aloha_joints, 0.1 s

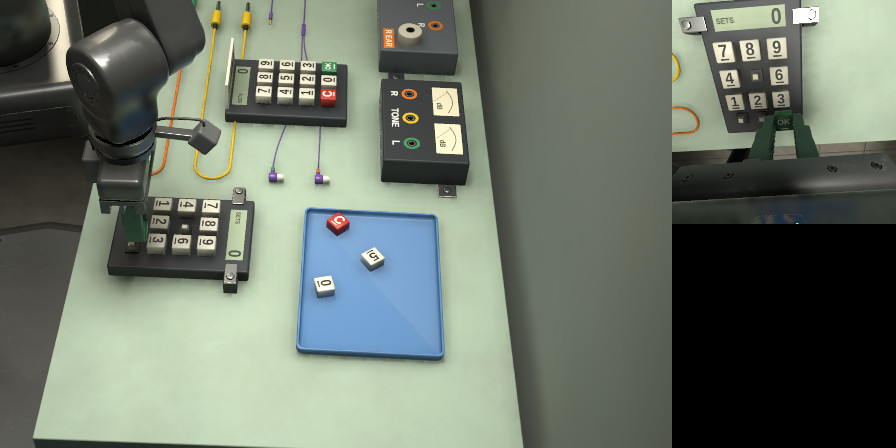R joints 58 41 113 0 26 136, 195 -339 67, 0 0 -100, -25 -97 0, 20. Torso joints 498. Camera 167 -1155 954, 21 64 -74, 97 -26 5
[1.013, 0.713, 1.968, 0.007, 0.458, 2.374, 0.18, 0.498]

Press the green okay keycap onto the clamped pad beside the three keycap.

[1.021, 0.717, 1.994, -0.016, 0.430, 2.404, 0.00, 0.498]
